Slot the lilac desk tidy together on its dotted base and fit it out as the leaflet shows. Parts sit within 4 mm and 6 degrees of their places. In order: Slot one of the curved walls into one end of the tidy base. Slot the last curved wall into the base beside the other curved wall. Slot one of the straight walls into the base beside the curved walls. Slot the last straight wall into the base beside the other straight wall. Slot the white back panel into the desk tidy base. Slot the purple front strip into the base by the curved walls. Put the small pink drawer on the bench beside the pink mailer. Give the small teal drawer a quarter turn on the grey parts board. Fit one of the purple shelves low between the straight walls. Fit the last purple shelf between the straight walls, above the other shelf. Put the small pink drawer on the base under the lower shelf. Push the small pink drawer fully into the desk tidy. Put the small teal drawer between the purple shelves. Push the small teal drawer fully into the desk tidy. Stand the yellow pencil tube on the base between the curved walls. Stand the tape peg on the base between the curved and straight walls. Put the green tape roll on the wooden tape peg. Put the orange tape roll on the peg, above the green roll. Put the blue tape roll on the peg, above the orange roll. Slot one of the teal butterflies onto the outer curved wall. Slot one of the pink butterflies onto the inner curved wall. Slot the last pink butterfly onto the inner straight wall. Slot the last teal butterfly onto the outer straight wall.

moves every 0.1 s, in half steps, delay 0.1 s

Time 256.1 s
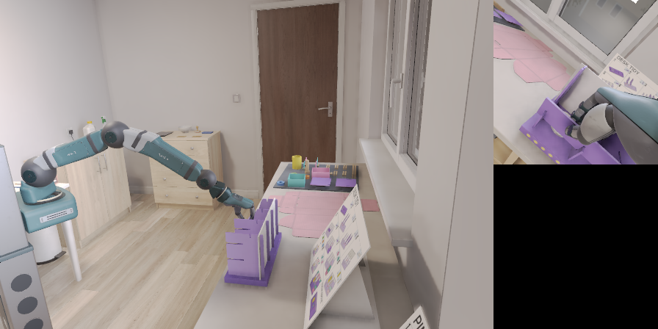C516 R493642550515599508598487484000t515538624i521553625m504551625e380550550

hold
hold
R500504500497498500500
R500510500497496500500t499514495m501494497
R502512501497498500500
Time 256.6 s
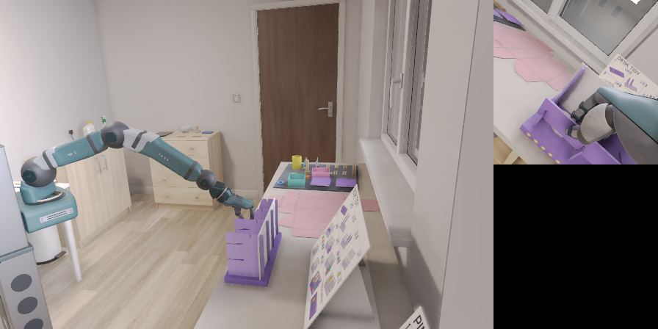C516 R493643550515599508598487485000t515538624i521553625m504551625e380551550

R500512500
R499510502
R500510500
R500512500502502501500
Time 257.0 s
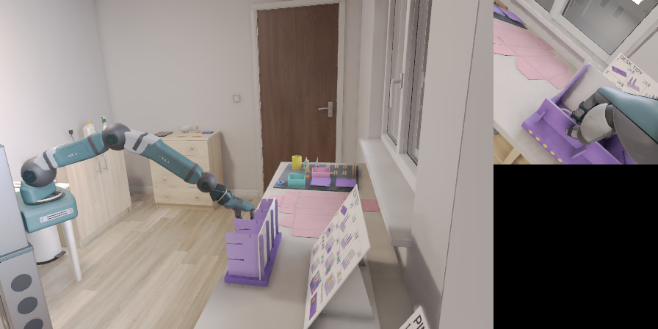C516 R493645550514599507598487486000t515538624i521553625m505551625e381552550

R500512500
R500512500
R498510499
R498510499502502501500
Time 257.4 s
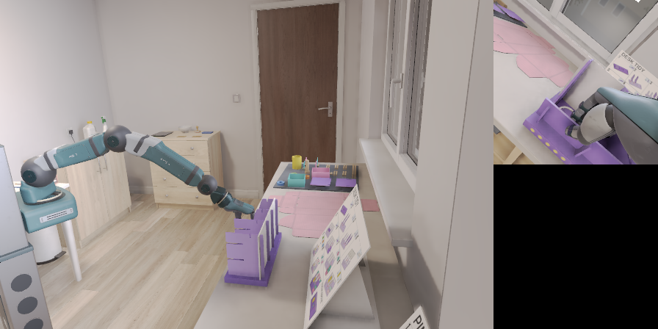C516 R493648550514599508598487485000t515538624i521553625m505552625e382554550

R500512500
R500512500
hold
hold
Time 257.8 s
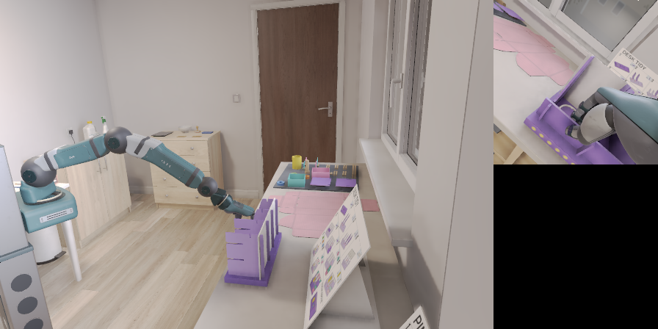C516 R493650550514599508598488484000t515539624i521553625m505552626e382556550

R500506500
hold
R500500500
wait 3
Rt500513496
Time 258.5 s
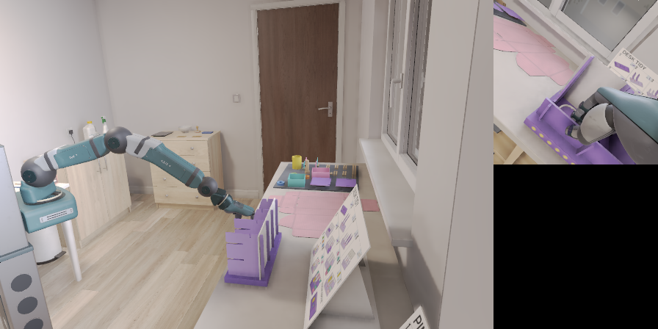C516 R493649550513599508598488484000t515538624i521553625m505552626e382556550

Rt500506498i500496498m500497498
Rt500499500i500501500m500501500
Rt500498500i500502500m500502500
Rt500496500i500504500m500504500
Rt500492500i500509500m500512500
Rm500510500
Rt500497500m500506500
